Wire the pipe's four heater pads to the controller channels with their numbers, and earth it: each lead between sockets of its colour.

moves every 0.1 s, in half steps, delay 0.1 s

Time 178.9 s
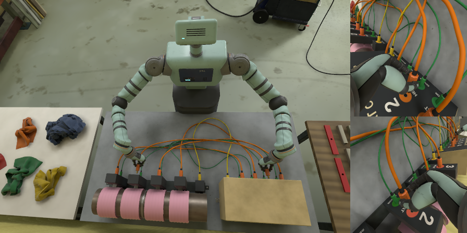C562 R429770314471586458595529492007t512524604i514550605m505538553e403737400 L604770302529583453593465495007t514475604i514448606m505462552e629741388

hold
R502500498t501514496
hold
Lt498487496i502516493
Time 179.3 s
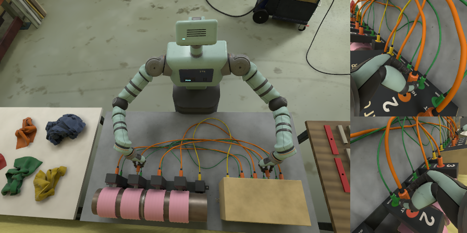C562 R430771312471586458595529492007t513524604i514550605m505538553e403737399 L604771301529584454594465495007t514475604i514448606m505462552e628741387

hold
hold
hold
hold
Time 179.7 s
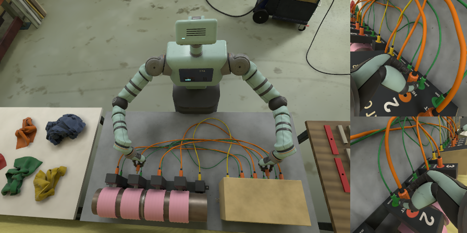C562 R430770313471586458595529492007t513524604i514550605m505538553e403737399 L604771302529584453593465495007t514475604i514449605m505462552e628741387

hold
hold
hold
hold
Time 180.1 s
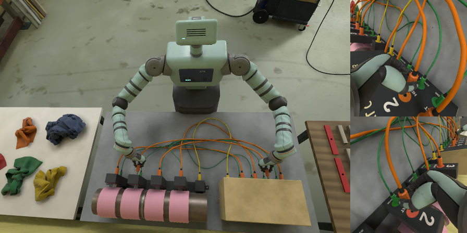C562 R430770312471586458595529492007t513524604i514550605m505538553e403737399 L604771301529584453593465495007t513475604i514449605m505462552e628741387

hold
hold
R502496496 L498494496
R503496490 L497492490
R503496488 L497492488
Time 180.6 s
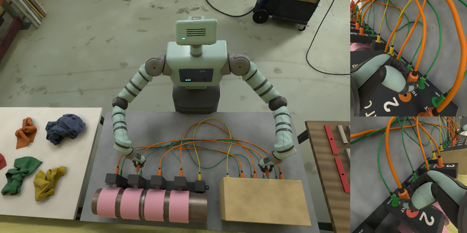C562 R430770312471586458595529492007t513524604i514550605m505538553e403737399 L604771301529584453594465495007t513475604i514449605m505462552e628741386

R501496490 L497494490
R501494490 L497494490
R499496492 L497494490
R500498494 L500498494498504500500
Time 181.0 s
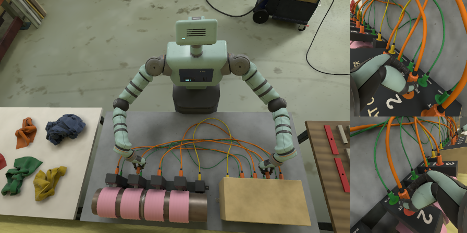C562 R430770309471586458595529492007t513524604i514550605m505538553e405737396 L604770298529584453594465495007t513475604i514449605m505462552e626740384

R500496496498498500500 L502498498494506500500
R498496496498496500500 L504498496492508501500
R496498494498494500500 L504500494492510501500
R497498490 L503500492
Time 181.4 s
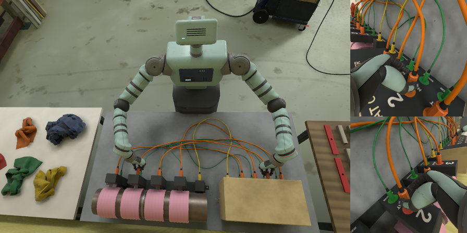C562 R430770308471586457596529494007t514524604i514550606m505538553e406737395 L604770297527582449593465492007t514475604i514449605m505462552e625740384

R497498488 L501500490
L499498490
hold
hold
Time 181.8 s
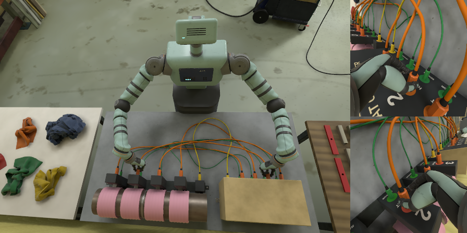C562 R430770306472585456596529495007t515524604i514550606m505538553e407737394 L604770295525581447593465491007t514475604i514449605m505462552e624740383

hold
R495498492500498500500t499521493i503477490 L501498492t500480493i503523490m500500501
R493498486500498502500t500527489i505472485 L501498486500498498500t501474489i504528486
R497498484499498516500i505471485 L497498484499498484500
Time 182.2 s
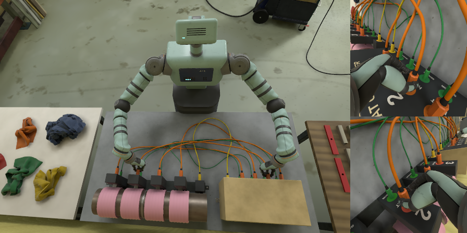C562 R430770306472585456596529496007t515525604i514550606m505538553e408737393 L604770295525581447593465491007t515475604i514449605m505462552e624740383

R499498484500500526500i505470484 L497498482496500474500i505529485
R497500486500500506500 L501498484498500494500t499475489
R493498488498500478500 L505496486502500522500t500474489i505529486m500500499
R491496491497500464500 L507496487503500536500
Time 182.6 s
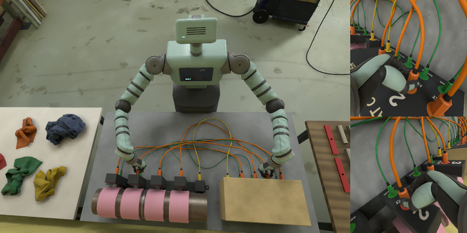C562 R429770305465583456593537497006t515526604i513551606m505538553e409735391 L604770294532578447590457491005t517473604i514448605m505462553e623739381

R491496491498500468500 L507496485500500534500
R495498488500500494500 L503498486498498506500
R499500488500502522500 L497500488498498478500
R503500488500502534500t501526489 L495502490497498464500
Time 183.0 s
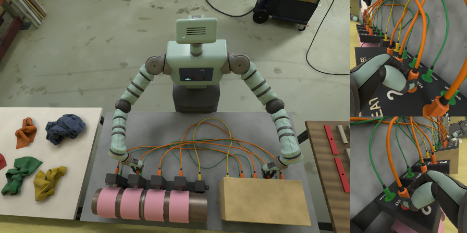C562 R429770305480587455598521497006t515526604i514551606m505538553e409737392 L604770293518583448596473491005t518472603i513447606m505462552e622740381

R501500488502500532500 L495500490498500466500
R497500488500500506500 L499500490500500494500
R493498490499500482500 L503498490499498520500
R496498496497500482500 L504498496499498520500
